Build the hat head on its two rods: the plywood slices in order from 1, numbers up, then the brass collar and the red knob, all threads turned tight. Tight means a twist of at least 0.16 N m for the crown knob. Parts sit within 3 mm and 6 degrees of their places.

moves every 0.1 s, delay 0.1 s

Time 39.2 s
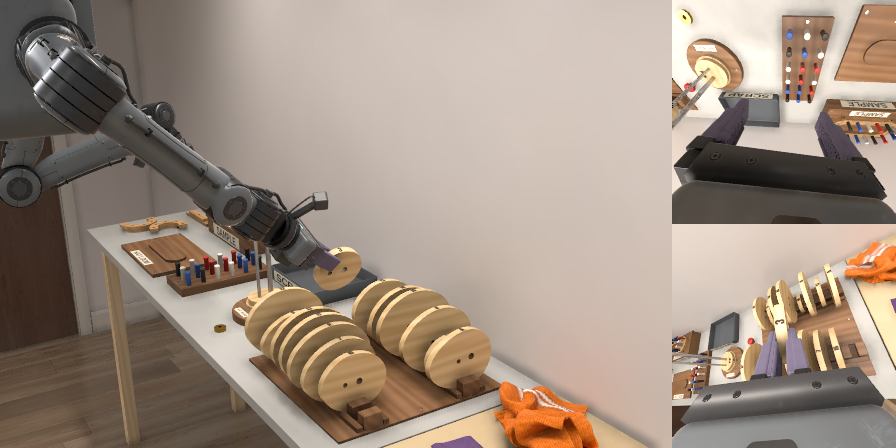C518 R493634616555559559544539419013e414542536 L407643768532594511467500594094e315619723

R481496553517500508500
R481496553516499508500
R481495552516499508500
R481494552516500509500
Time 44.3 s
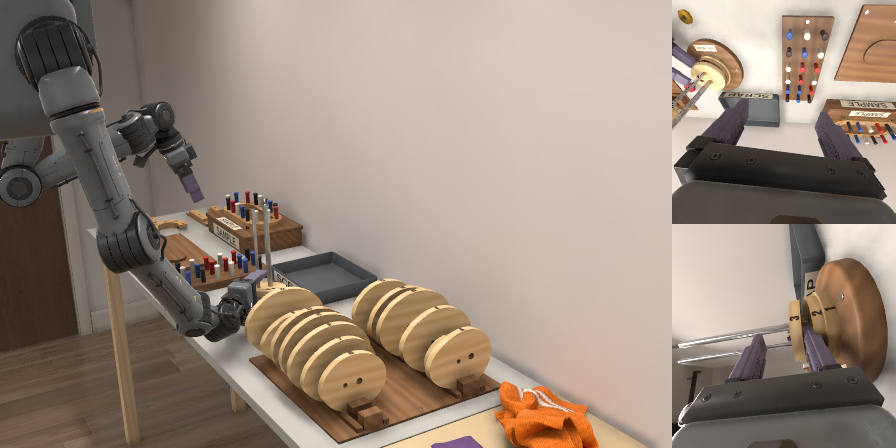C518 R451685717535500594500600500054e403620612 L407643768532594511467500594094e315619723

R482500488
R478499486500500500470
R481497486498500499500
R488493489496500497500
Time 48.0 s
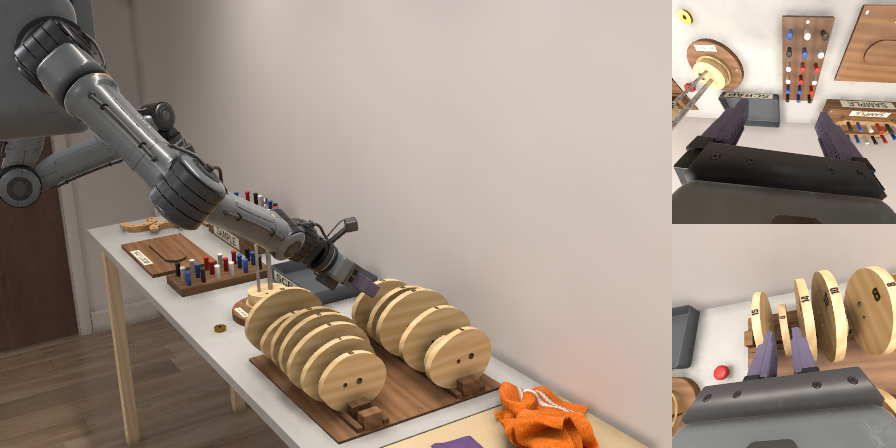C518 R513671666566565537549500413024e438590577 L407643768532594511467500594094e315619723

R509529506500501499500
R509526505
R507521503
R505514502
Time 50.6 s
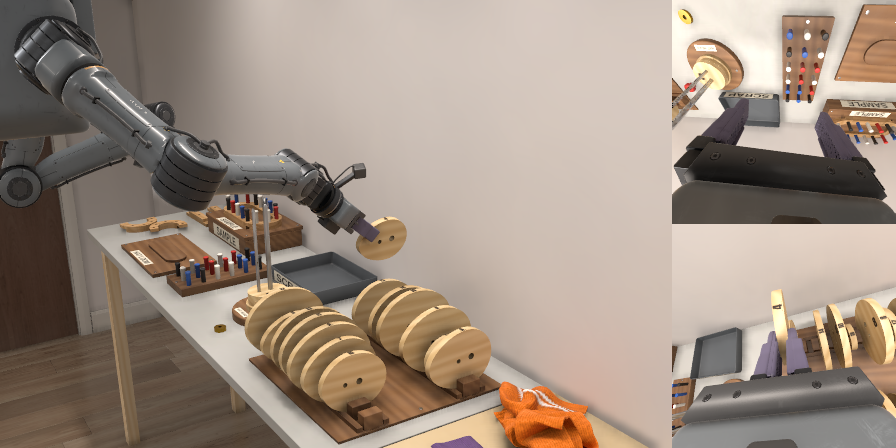C518 R513639672559564549548521415013e441579569 L407643768533594511467500594094e315619723

R471483521516499509500
R470490522517499509500
R469493523517499509500
R469494523516499509500e492506497
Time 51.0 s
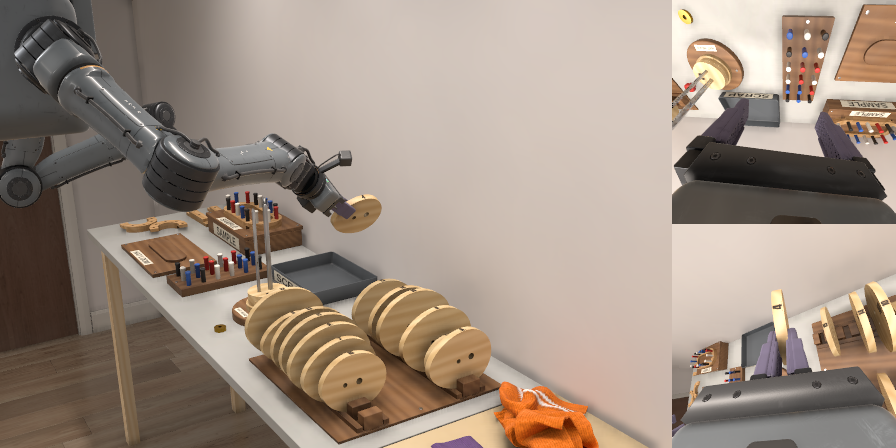C518 R501630681549558565544548424013e438579565 L407643768532594511467500594094e315619723

R469495523516499509500e492507498
R469495522517499509500
R468495522517499509500
R469494522517499509500
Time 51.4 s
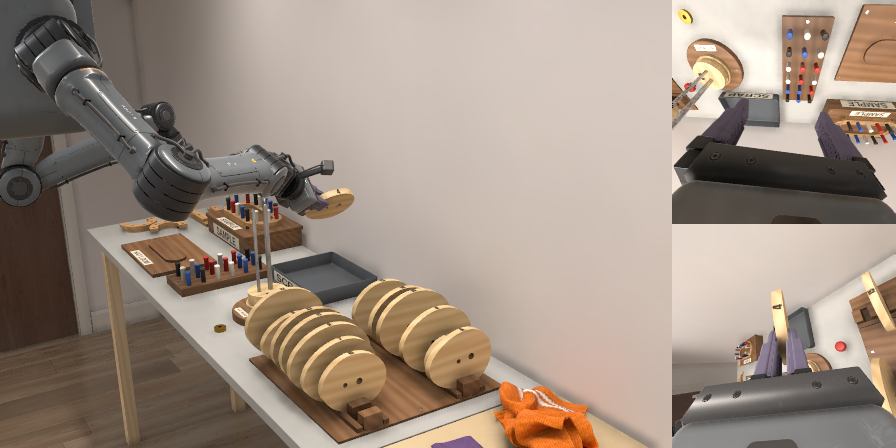C518 R487627690540548578536570439013e434583564 L407643768532594511467500594094e315619723

R469494522517499509500
R469494521516500509500
R469494521516500509500
R470494521516499509500
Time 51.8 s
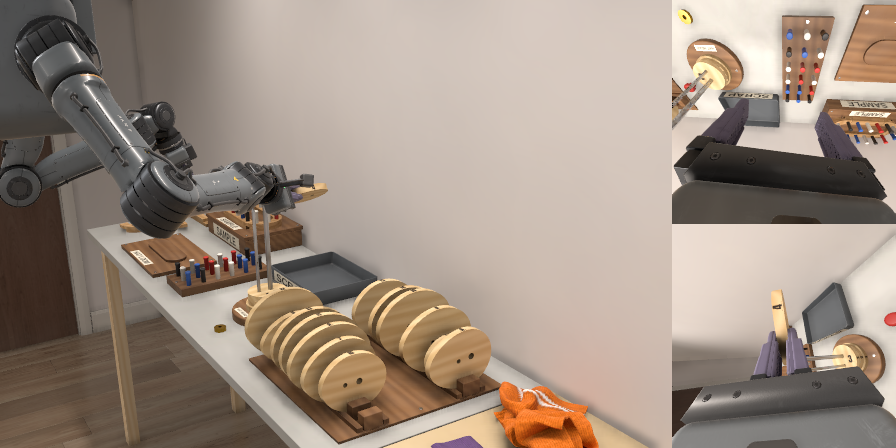C518 R473625699534533588524588458013e429590566 L407643768532594511467500594094e315619723

R469495521517499509500
R470497521517499509500
R470504520515499508500
R472510519514500508500
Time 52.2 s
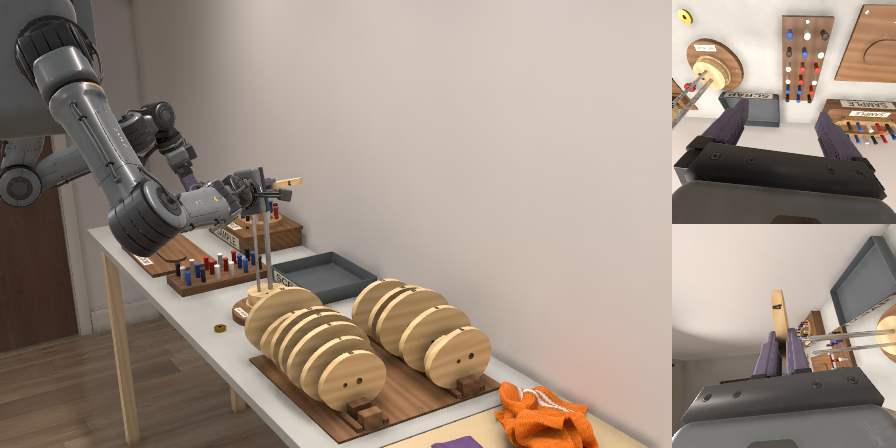C518 R459623708529515595511598482013e422598570 L407643768532594511467500594094e315619723

R478513515511500506500
R485511510507500504500
R492506505504500502500
R496503502502499501500
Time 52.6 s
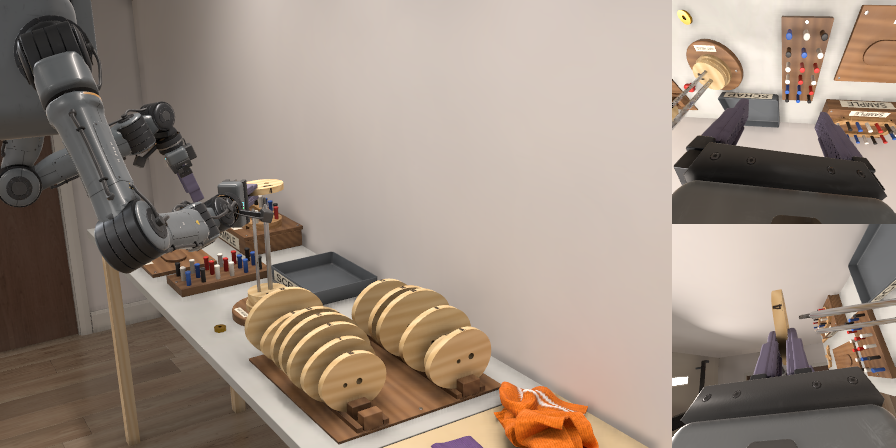C518 R449628715528502596501600498013e414607576 L407643768532594511467500594094e315619723

R498502501
hold
hold
R499506501501501500500
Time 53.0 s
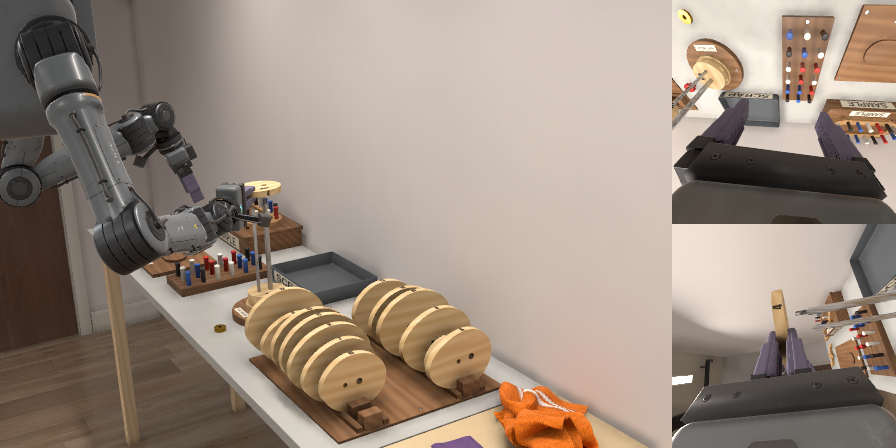C518 R448629715527501596500600499013e414607576 L407643768532594511467500594094e315619723

R499513502
R499517502
R500517500
R500517499
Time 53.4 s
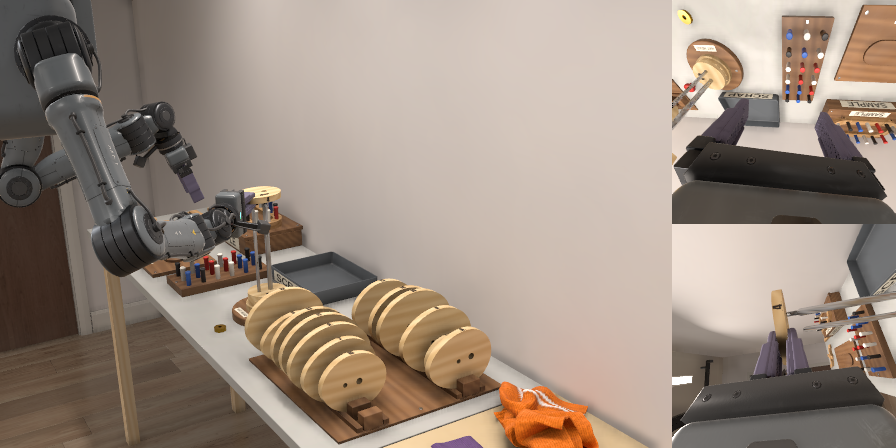C518 R447633716528500596500600500013e412609578 L407643768532594511467500594094e315619723

R500519500
R500524500
R500530500
R500538501
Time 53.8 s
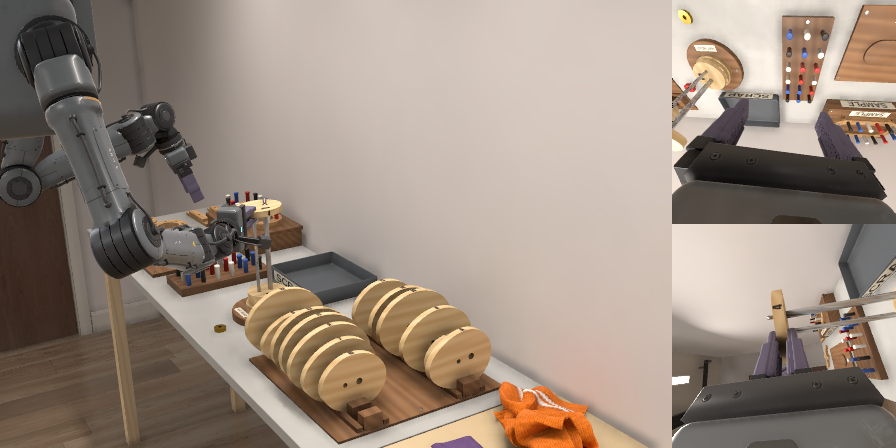C518 R447642715528500596500600500013e411611581 L407643768532594511467500594094e315619723

R500546500
R500551500
R500550501
R500549500
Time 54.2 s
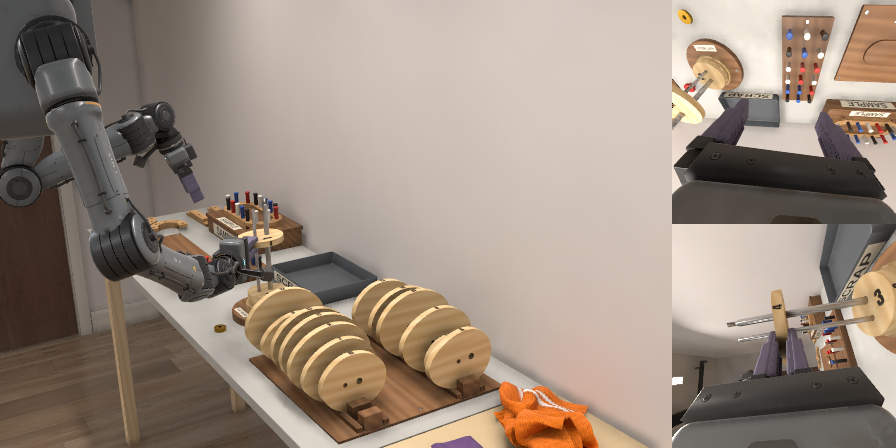C518 R447661715528499596500600501013e407615589 L407643768532594511467500594094e315619723

R500547500
R500538501
R501527501499501500511
R500516500
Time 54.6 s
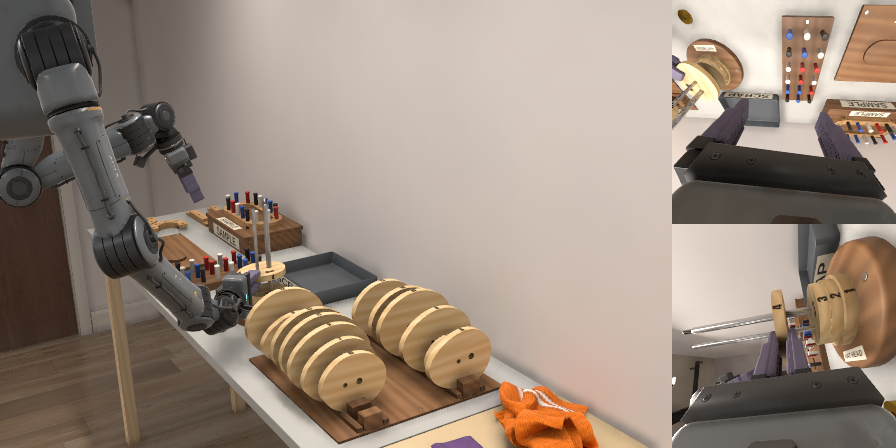C518 R447681715528499596500600501013e404619603 L407643768532594511467500594094e315619723

R500507500
hold
hold
R500501500
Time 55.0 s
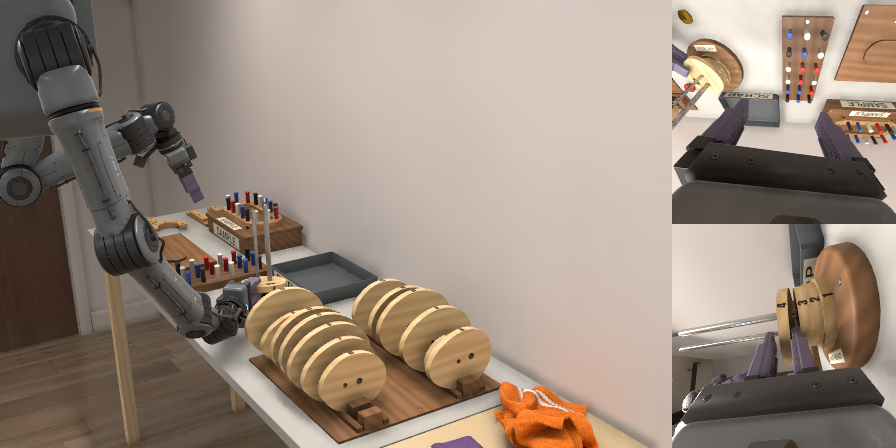C518 R447685716528500596500600500024e403620607 L407643768532594511467500594094e315619723

hold
R500500500
hold
hold
R495500496
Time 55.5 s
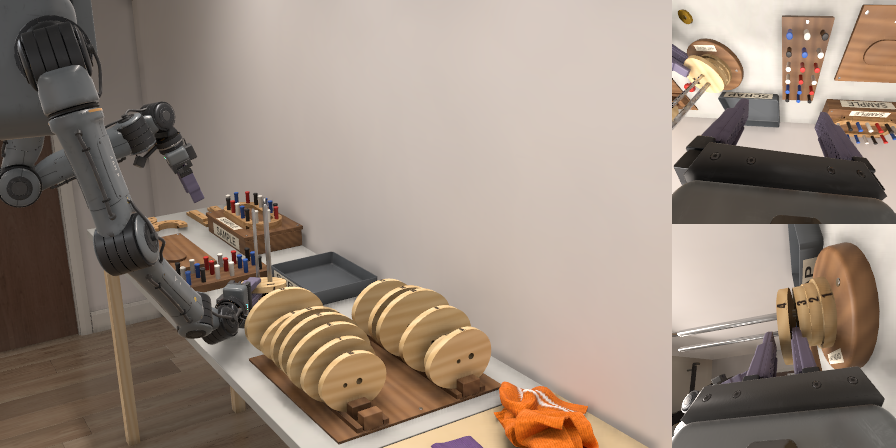C518 R447685716529500596500600500024e403620608 L407643768532594511467500594094e315619723

R489500492
R482500486
R479500483
R480498484499500499500
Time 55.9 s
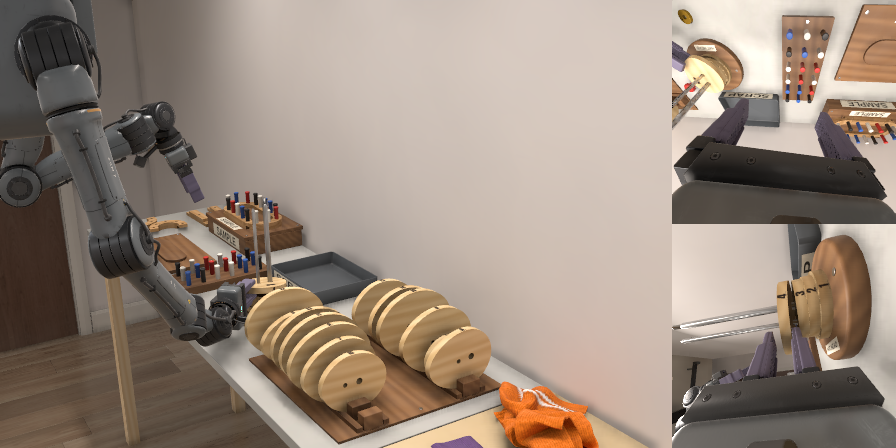C518 R443685712529500596500600500024e401620603 L407643768532594511467500594094e315619723

R483495486496500498500
R488491488492501495500
R491488488489501493500
R491486487487501491500e508487467
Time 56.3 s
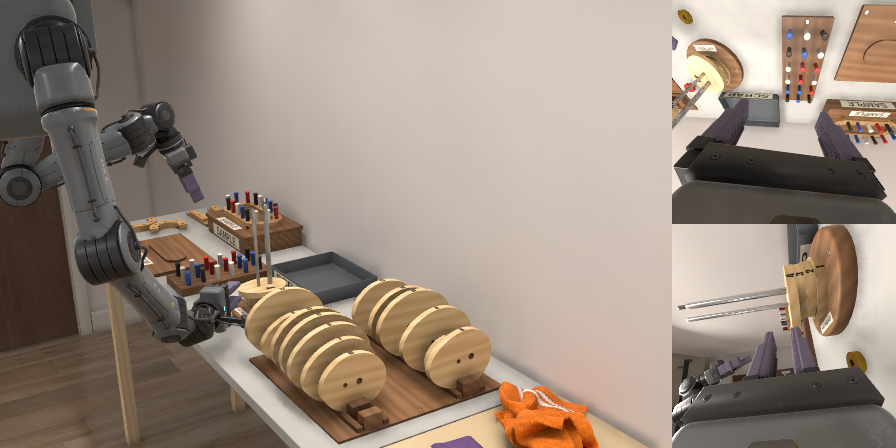C518 R436683706529505595504600493024e399618592 L407643768532594511467500594094e315619723

R491485486486501490500
R492484485485501490500
R493484484485502491500
R496485481485502491500
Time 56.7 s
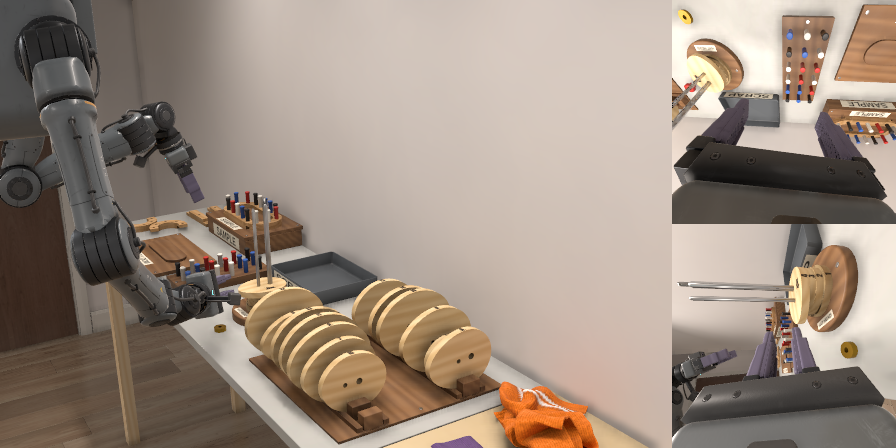C518 R432677699533521592519594472024e402612578 L407643768532594511467500594094e315619723

R499486478485501491500
R502488475485501490500
R505488473485502490500
R508489471485502490500
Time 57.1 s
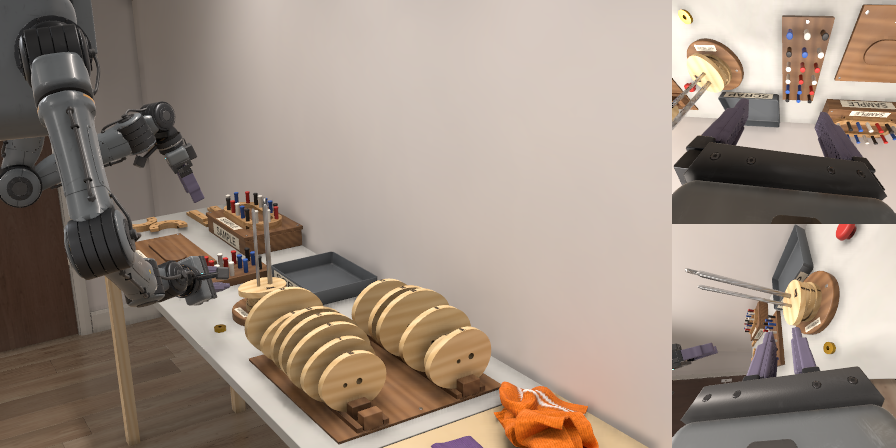C518 R432671690539536585531582451024e404605567 L407643768533594511467500594094e315619723

R512490469485502490500
R515491466485501491500
R517492464485501491500
R517495464485502490500
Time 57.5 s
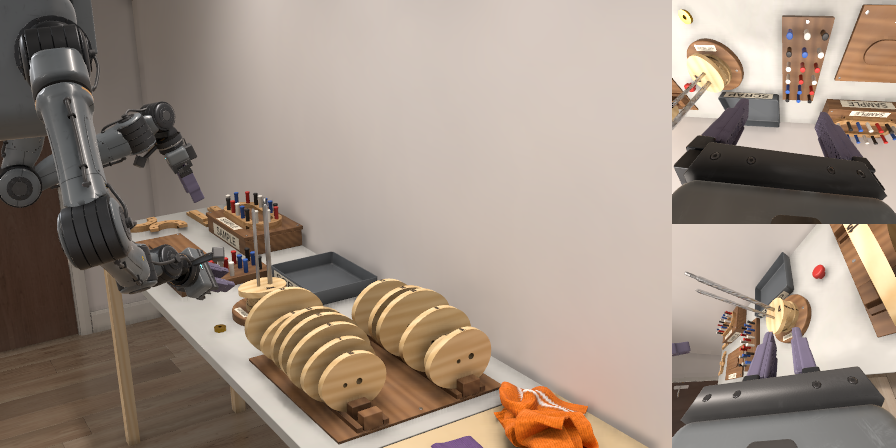C518 R437666676547547574541563434024e405597558 L407643768532594511467500594094e315619723

R515499465485502490500
R514503467485502490500
R513506468485502490500
R512510470485502491500
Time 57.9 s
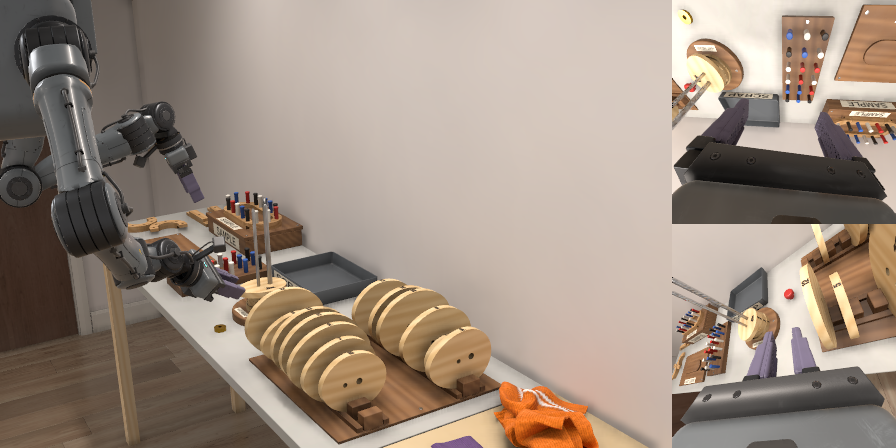C518 R444665661557554561547539421024e406591552 L407643768532594511467500594094e315619723

R510513472485502491500
R508516474486502491500
R506517478488501492500
R504513484491501494500
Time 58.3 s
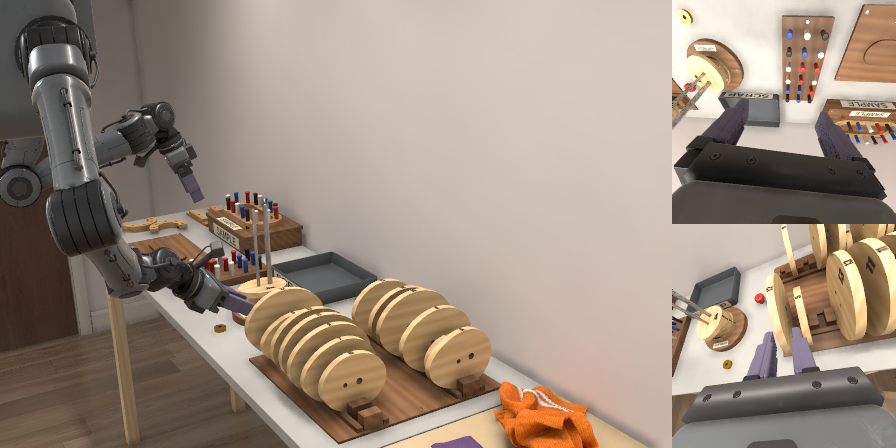C518 R449671648567557548549514414024e404591551 L407643768532594511467500594094e315619723

R503509490493501496500
R501506495496501498500
R501504497498501499500
R501502498499500499500
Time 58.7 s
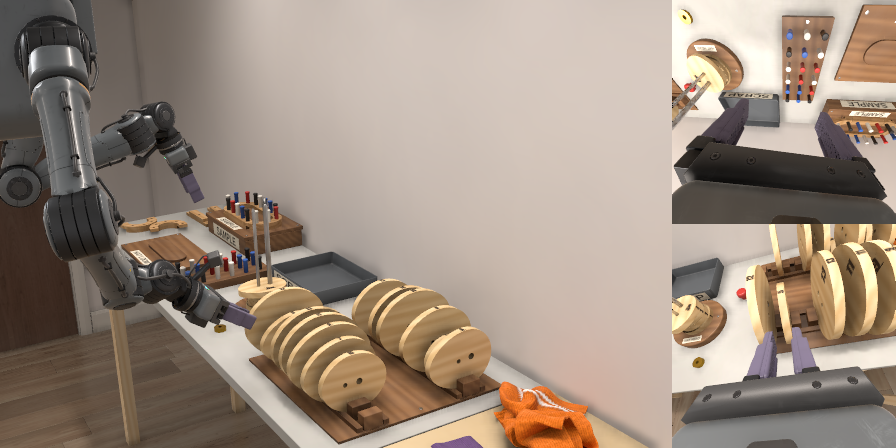C518 R451675643571557541549502413024e402593553 L407643768532594511467500594094e315619723

hold
hold
R507505504
R515510508
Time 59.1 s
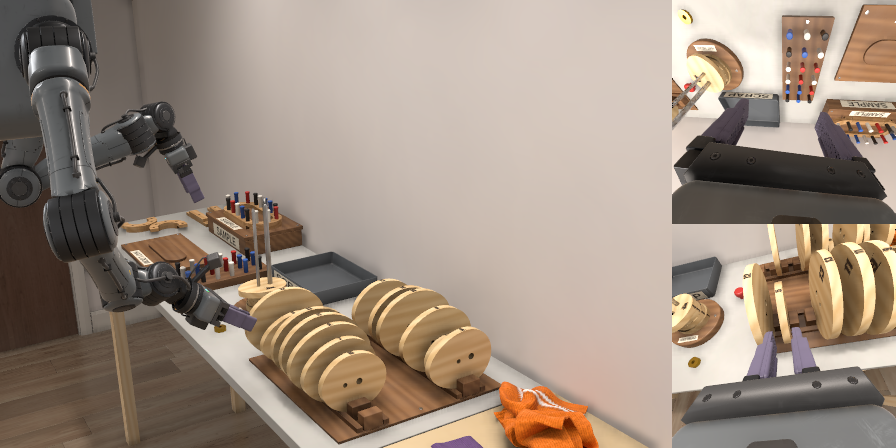C518 R451676643572557540549500413024e402594553 L407643768532594511467500594094e315619723

R521515512e510511514
R523518513
R520516511
R514511508
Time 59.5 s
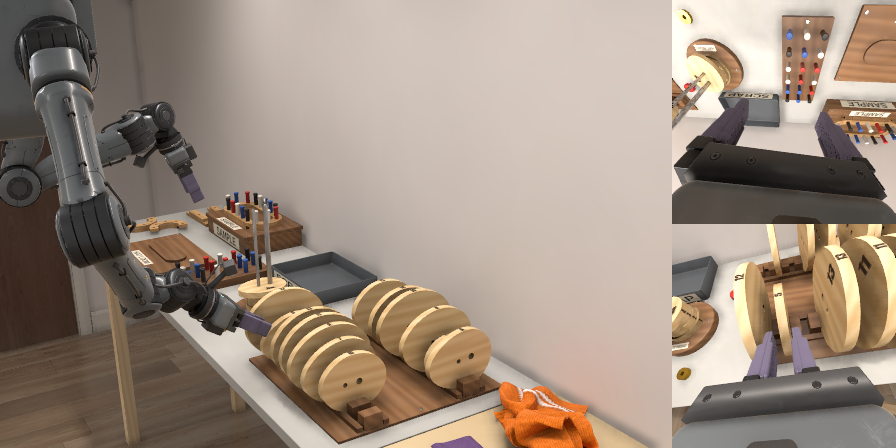C518 R459682648572556540549500413024e405598559 L407643768532594511467500594094e315619723

R507505504
R502502501
hold
R500500499500500500476
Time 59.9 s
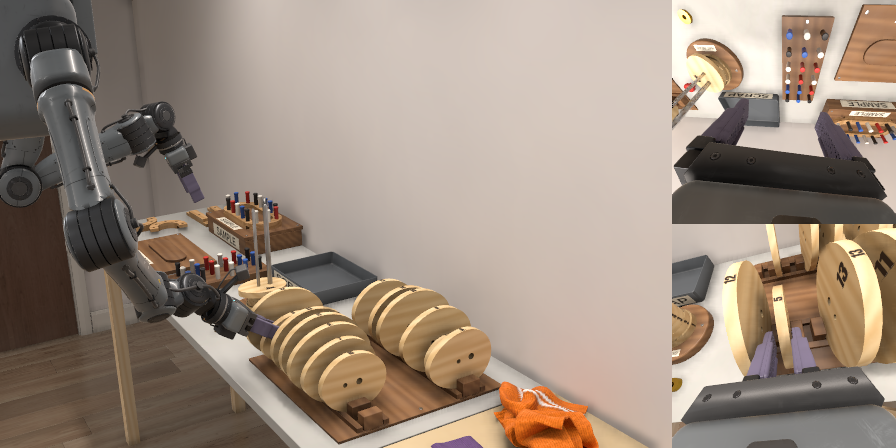C518 R463685650572557540549500413024e407600562 L407643768532594511467500594094e315619723

hold
hold
hold
hold
hold
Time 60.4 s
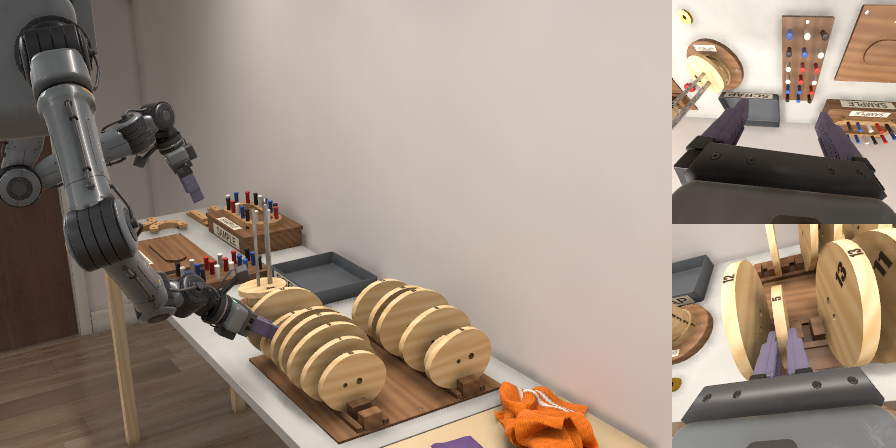C518 R463685650572557540549500413014e407600561 L407643768532594511467500594094e315619723

R500498500
R499490500
R500479500
R501466500
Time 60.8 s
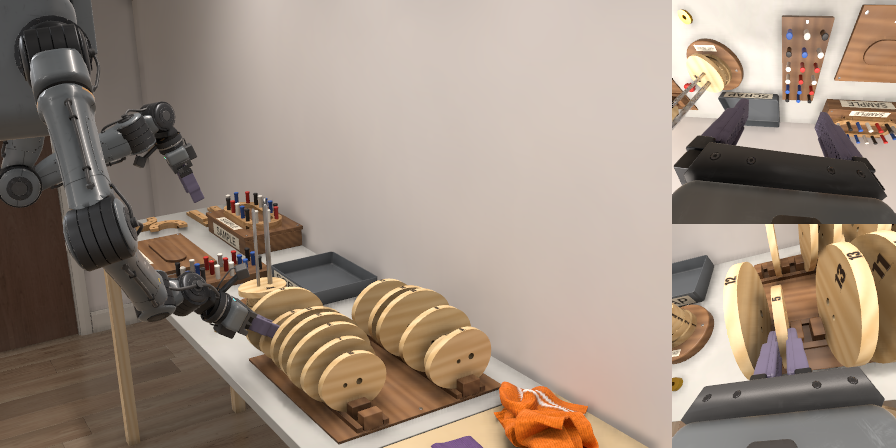C518 R463683650572557540549500413013e407599560 L407643768532594511467500594094e315619723

R501456500
R501450500
R500448501
R500447503502500501500
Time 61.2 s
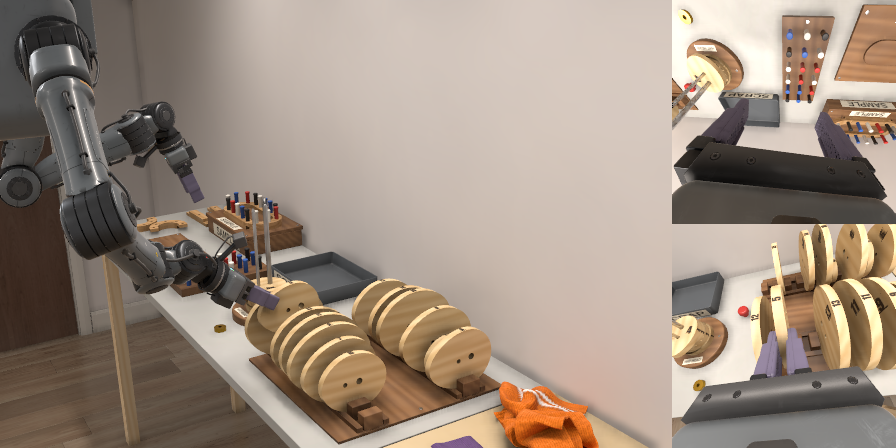C518 R463665650572557540549500413013e409592554 L407643768532594511467500594094e315619723

R499448506504500502500
R498451511508500503500
R497457516511499505500
R495468520513499507500
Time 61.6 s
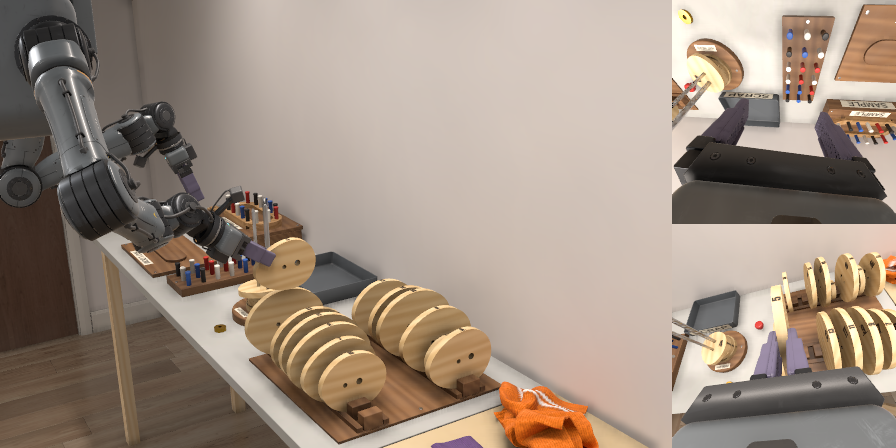C518 R462643652570557544548508413013e412582547 L407643768533594511467500594094e315619723

R495477523515499509500
R494486524516499509500
R494492523516499509500
R494495523517499509500
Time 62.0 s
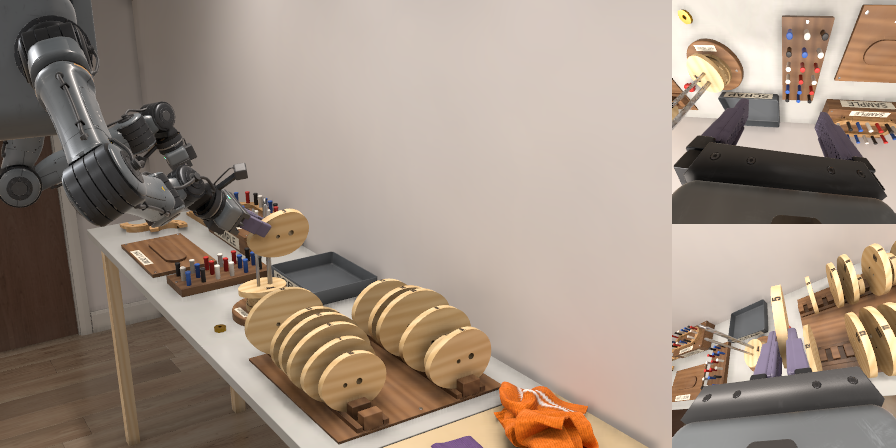C518 R459632662562555556547532418013e415577546 L407643768532594511467500594094e315619723

R494495524517499509500
R494494524516499509500e506505506
R494494523516499509500
R495494522516499509500
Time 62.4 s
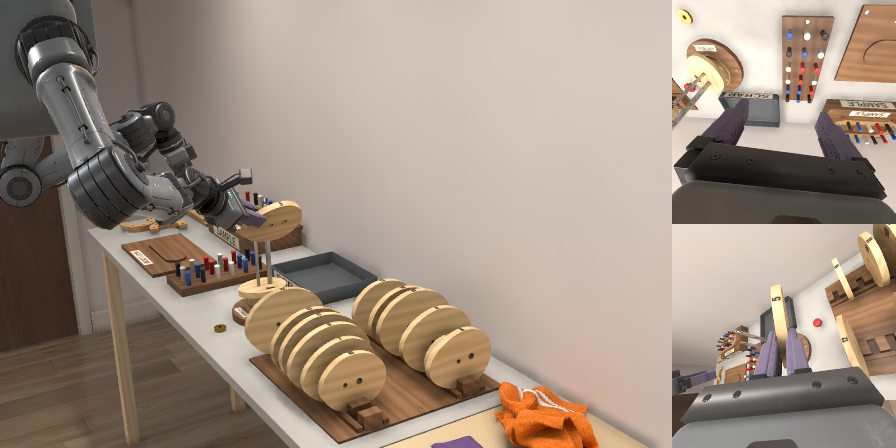C518 R456630672553548570541557429013e417579548 L407643768532594511467500594094e315619723

R494494523516499509500
R494493523516499509500
R494494523516499509500
R494493522516499509500
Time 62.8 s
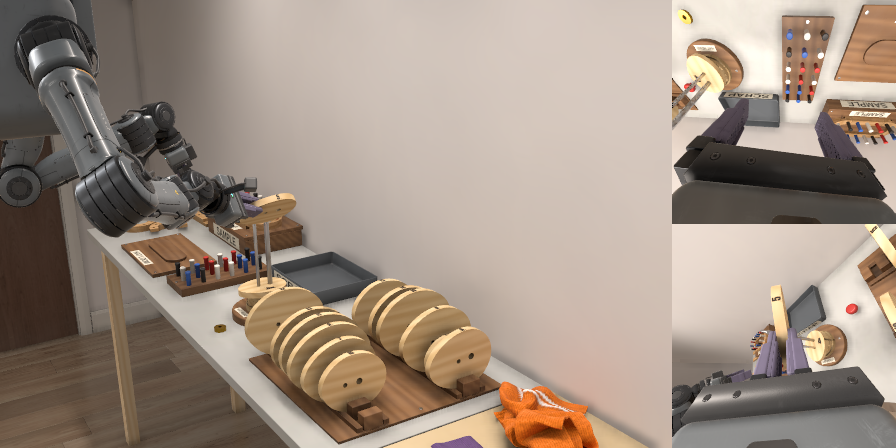C518 R454627682546537581532578446013e417583551 L407643768532594511467500594094e315619723

R495493522516499509500
R495493522516499509500
R495494522516499509500
R494496524516499509500
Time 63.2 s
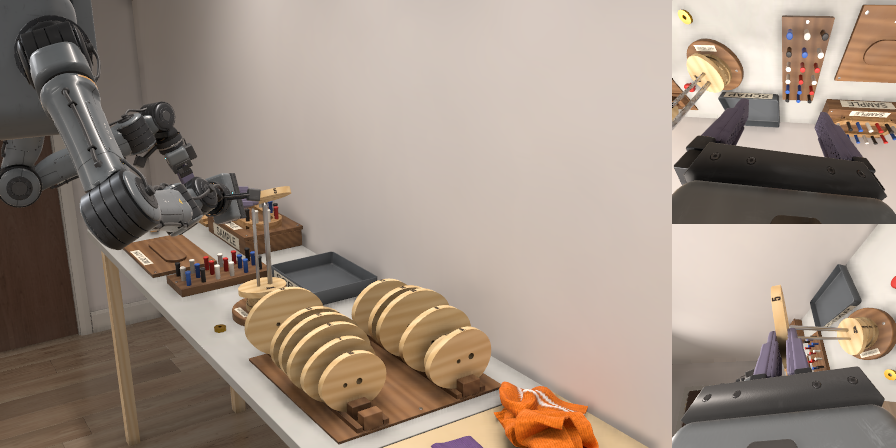C518 R451624692540523589520592467013e417590557 L407643768532594511467500594094e315619723

R494498527515499509500
R493505531515499508500
R493511532513499507500
R493511526510500505500
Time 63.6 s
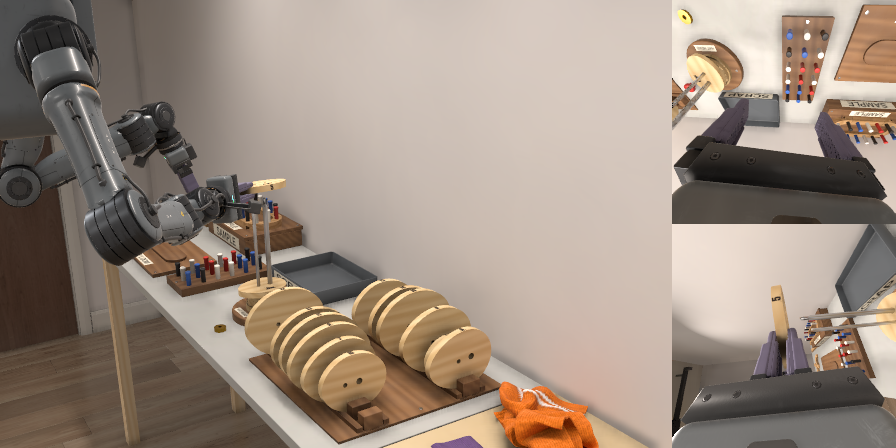C518 R448624704536508593507599489013e414600566 L407643768532594511467500594094e315619723

R496508518506500503500
R498506510503500502500
R499503506502500501500
hold
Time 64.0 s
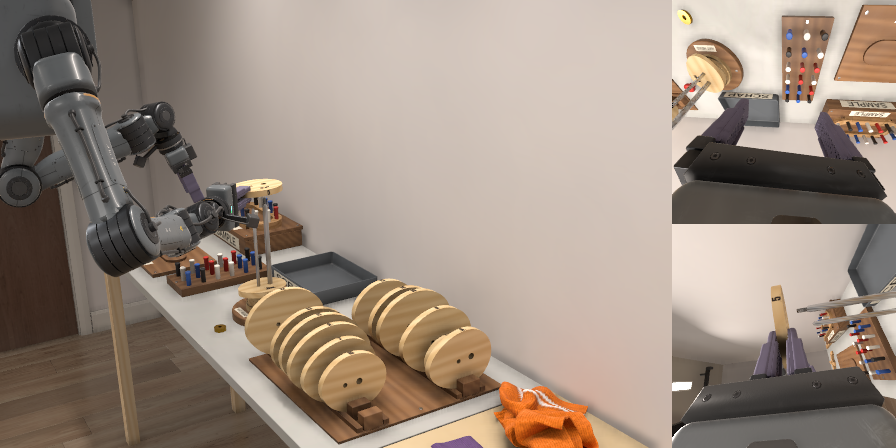C518 R445628712536500593500600500013e411608575 L407643768532594511467500594094e315619723

hold
hold
R500506500
R500513500500501500500
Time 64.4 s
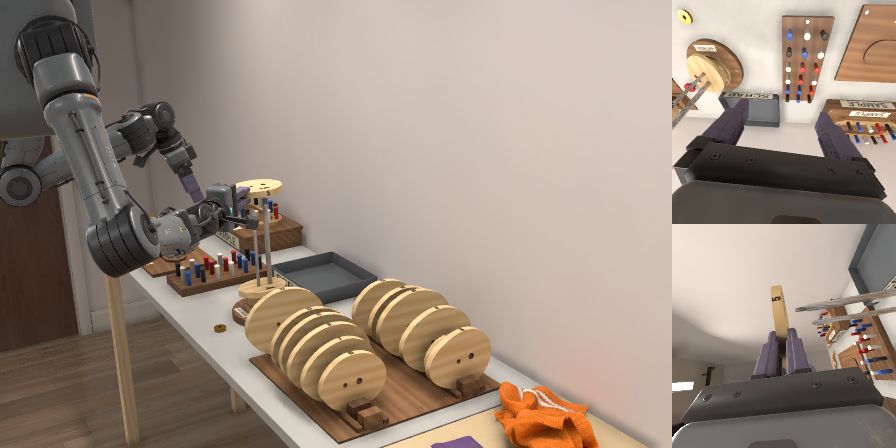C518 R445628713536500593500600500013e411608576 L407643768532594511467500594094e315619723

R500516500
R500517500
R500517500
R500518500
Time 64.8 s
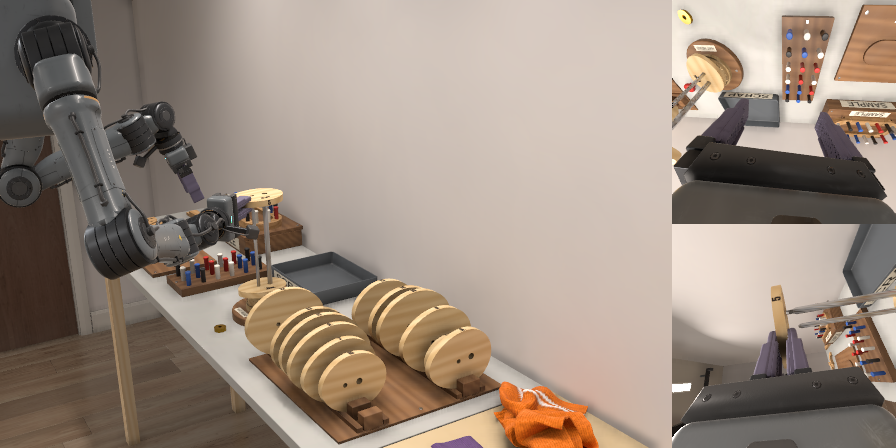C518 R445635713536500593500600500013e409610577 L407643768532594511467500594094e315619723

R499521500
R500526500499501500500
R500534500
R500543500
